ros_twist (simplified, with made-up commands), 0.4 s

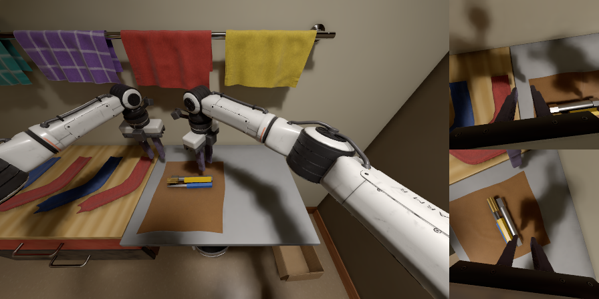R 543 74 833, 4 2 -100, 86 -51 2, 35. L 598 280 826, 10 0 -99, 1 -100 0, 35. Base. Head 0 42. Camera 154 0 1257, 74 0 -67, 0 -100 0

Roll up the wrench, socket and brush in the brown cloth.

right_twist: {linear: {x: 0.040, y: -0.049, z: -0.003}, angular: {x: 0.02, y: -0.04, z: -0.59}}
right_gripper: {position: 0.035}
left_twist: {linear: {x: 0.007, y: -0.020, z: -0.013}, angular: {x: 0.00, y: 0.00, z: 0.00}}
left_gripper: {position: 0.035}
cmd_vel: {linear: {x: 0.000, y: 0.000}, angular: {z: 0.000}}
head: {pan: 0.00, tilt: 0.00}
